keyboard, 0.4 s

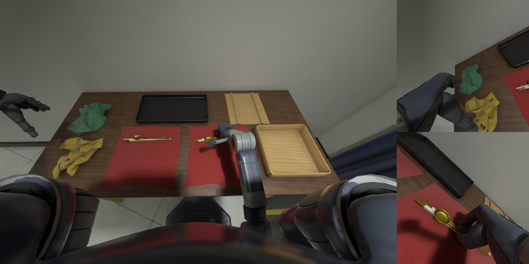R 118 604 350, -2 100 10, -16 -10 98, 3, tips 15 37 124, 20 55 125, 5 55 125, -13 54 121, -28 51 110. L -547 361 281, 0 100 0, 29 0 -96, 96, tips 15 12 123, 21 -106 124, 4 -106 125, -13 -107 122, -28 -104 102. Base. Head 0 57. Camera 624, 0 84 54, 100 0 0

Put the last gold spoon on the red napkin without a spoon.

R> z3 thumb 0 -15 5 index 0 11 3 middle 1 6 2 ring 0 4 1 little 0 3 0
